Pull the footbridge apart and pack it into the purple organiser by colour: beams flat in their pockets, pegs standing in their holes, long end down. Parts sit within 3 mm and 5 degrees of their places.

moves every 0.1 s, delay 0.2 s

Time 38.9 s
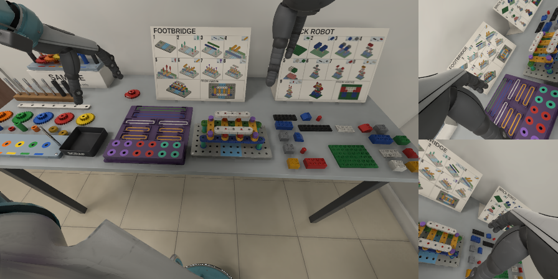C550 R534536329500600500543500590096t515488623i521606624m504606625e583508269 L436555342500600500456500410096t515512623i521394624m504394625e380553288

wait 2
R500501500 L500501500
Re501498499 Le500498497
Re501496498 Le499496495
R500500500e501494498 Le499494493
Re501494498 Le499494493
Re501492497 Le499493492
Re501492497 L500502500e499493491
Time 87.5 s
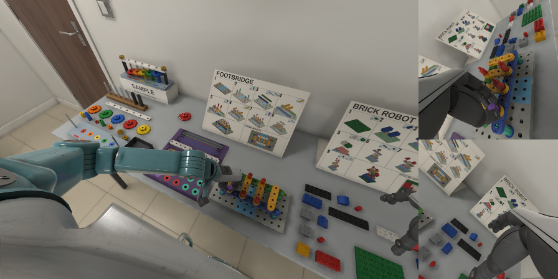C550 R605601277500600500544500590096t515488623i521606624m504606625e630538192 L520641316507600502405507469011t515466625i524441626m506438625e421585309

Lt502479491i497513495m500511495
hold
L500498500
L500497500
L500491500t502477491i498513495m499512495
L499484500t502474489i497515494m499513494
L499477501t503471487i497516493m499515493
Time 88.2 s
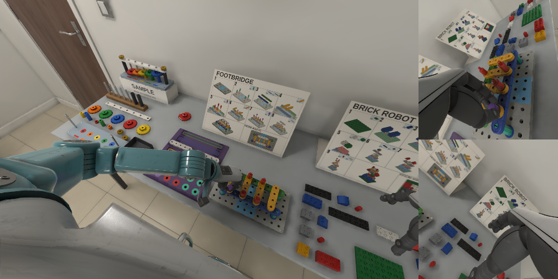C550 R605601277500600500544500590096t515488623i521606624m504606625e630538192 L520640316507600502405507469008t515465624i524443625m507440625e421585309

L498474500
L487478504t504475490i497513495m499514494
L472481509t504480492i496509496m498511495
L456488513
L444495516
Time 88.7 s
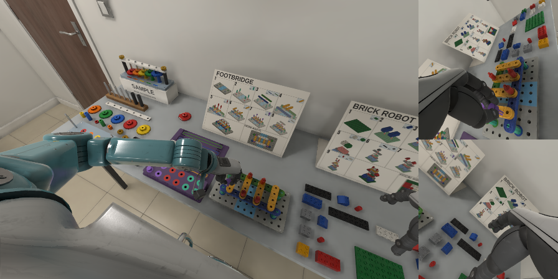C550 R605601277500600500544500590096t515488623i521606624m504606625e630538192 L512628319507600503405508469007t514464624i524444625m506440625e415578312

L439502518t504479492i498511496
L438505519
L438506519t504480492
L438506518
L444506516
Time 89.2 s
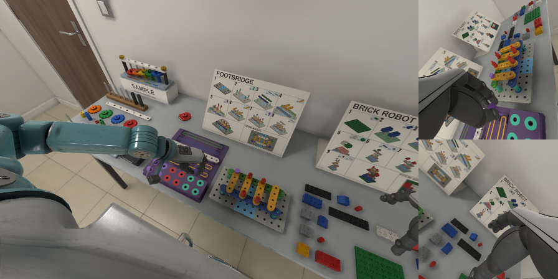C550 R605601277500600500544500590096t515488623i521606624m504606625e630538192 L483629327507600502405508469007t515464624i525444625m505440625e391556304

L451506515
L456507514
L460510513
L464515511
L470518509
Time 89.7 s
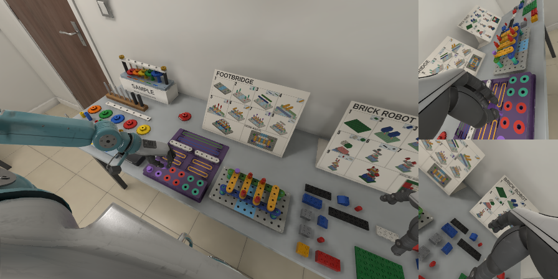C550 R605601277500600500544500590096t515488623i521606624m504606625e630538192 L457633335507600502405508468007t515464624i525444625m505440625e383543298

L481520505
L492517502500500500500
L498510501
hold
hold
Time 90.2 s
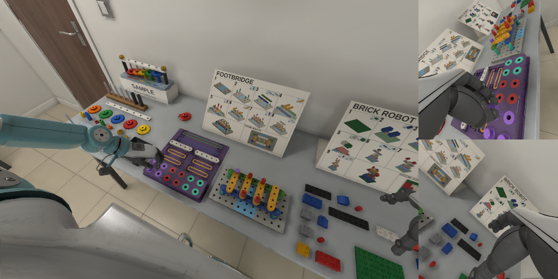C550 R605601277500600500544500590096t515488623i521606624m504606625e630538192 L448641338507600502406508468007t515464624i525444625m505440625e384545298

hold
L500501499
L500504499
L500506499
L500506500
L500506500
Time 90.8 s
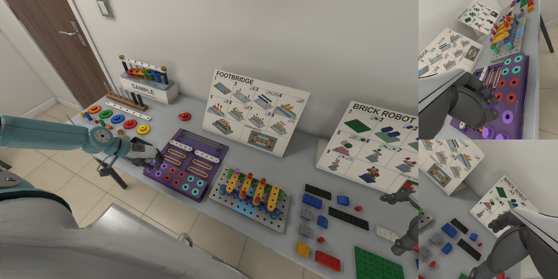C550 R605601277500600500544500590096t515488623i521606624m504606625e630538192 L449642338507600502405508468007t515464624i525444625m505440625e384546298

L500506499
L501506499
L500505500i496512495
L500505501
L500506500
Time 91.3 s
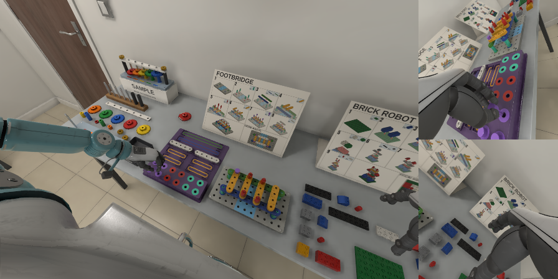C550 R605601277500600500544500590096t515488623i521606624m504606625e630538192 L449646338507600502405508468007t515464624i525444625m505440625e385548299

L500506500
L500506500
L500506500
L499506500
L499506500
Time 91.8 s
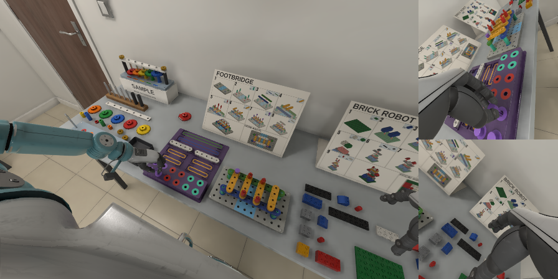C550 R605601277500600500544500590096t515488623i521606624m504606625e630538192 L449648338507600502405508468007t515464624i523444625m505440625e385551299

L500506500
L500506501
L499506501
hold
L500501500
